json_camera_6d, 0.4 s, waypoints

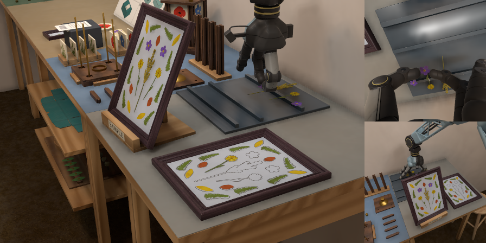R 204 -90 1307, 4 89 45, -15 -44 88, 19, tips 0 -23 158, 30 119 162, 0 19 160, -30 119 162. Camera 560, -4 -90 -44
{"arm": {"position": [0.204, -0.090, 1.307], "rotation": [-0.987, 0.102, -0.122, -0.155, -0.443, 0.883], "gripper": 0.019, "thumb": [0.000, -0.023, 0.158], "index": [0.030, 0.119, 0.162], "middle": [0.000, 0.019, 0.160], "ring": [-0.030, 0.119, 0.162]}}

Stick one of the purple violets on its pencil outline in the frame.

{"arm": {"position": [0.181, -0.022, 1.174], "rotation": [-0.987, 0.097, -0.131, -0.161, -0.456, 0.875], "gripper": 0.016, "thumb": [0.000, -0.022, 0.157], "index": [0.030, 0.121, 0.160], "middle": [0.000, 0.018, 0.160], "ring": [-0.030, 0.120, 0.160]}}
